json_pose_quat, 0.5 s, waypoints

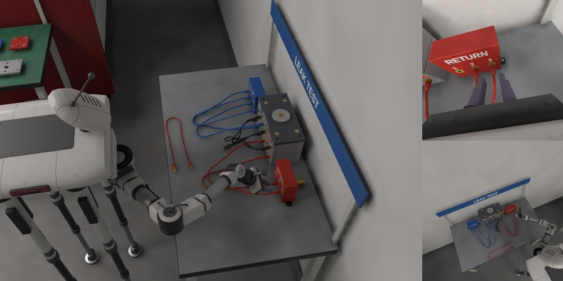R 876 -96 110, 70 -2 -71, -2 -100 1, 29. Base. Camera 479 -1034 1621, 9 64 -76, 99 -17 -2
{"arm": {"position": [0.876, -0.096, 0.110], "rotation": [0.009, 0.925, -0.007, 0.381], "gripper": 0.029}, "base": [0.000, 0.000, 0.000]}

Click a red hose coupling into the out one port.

{"arm": {"position": [0.732, -0.094, 0.167], "rotation": [0.009, 0.925, -0.007, 0.379]}}
